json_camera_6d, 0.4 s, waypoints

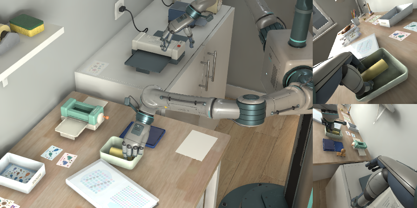R 85 -227 2068, -2 81 58, -96 15 -24, 93, tips 15 -10 122, 21 103 119, 4 105 123, -13 105 119, -28 101 98. L -97 180 1826, -14 77 62, 41 -53 75, 13, tips 17 -22 122, 16 -67 123, 7 -33 70, -8 -28 65, -17 -31 57. Camera 1233, 2 -81 -58
{"right": {"position": [0.085, -0.227, 2.068], "rotation": [0.283, 0.561, -0.778, -0.959, 0.152, -0.239], "gripper": 0.093, "thumb": [0.015, -0.010, 0.122], "index": [0.021, 0.103, 0.119], "middle": [0.004, 0.105, 0.123], "ring": [-0.013, 0.105, 0.119], "little": [-0.028, 0.101, 0.098]}, "left": {"position": [-0.097, 0.180, 1.826], "rotation": [-0.904, -0.352, 0.242, 0.406, -0.526, 0.747], "gripper": 0.013, "thumb": [0.017, -0.022, 0.122], "index": [0.016, -0.067, 0.123], "middle": [0.007, -0.033, 0.070], "ring": [-0.008, -0.028, 0.065], "little": [-0.017, -0.031, 0.057]}}

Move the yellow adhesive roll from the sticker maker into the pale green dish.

{"right": {"position": [0.085, -0.228, 2.068], "rotation": [0.283, 0.561, -0.778, -0.959, 0.152, -0.239], "gripper": 0.093, "thumb": [0.015, -0.010, 0.122], "index": [0.021, 0.103, 0.119], "middle": [0.004, 0.105, 0.123], "ring": [-0.013, 0.105, 0.119], "little": [-0.028, 0.101, 0.098]}, "left": {"position": [-0.097, 0.180, 1.826], "rotation": [-0.904, -0.352, 0.243, 0.406, -0.526, 0.748], "gripper": 0.019, "thumb": [0.015, -0.021, 0.122], "index": [0.016, -0.075, 0.123], "middle": [0.007, -0.036, 0.084], "ring": [-0.009, -0.030, 0.074], "little": [-0.018, -0.032, 0.068]}}
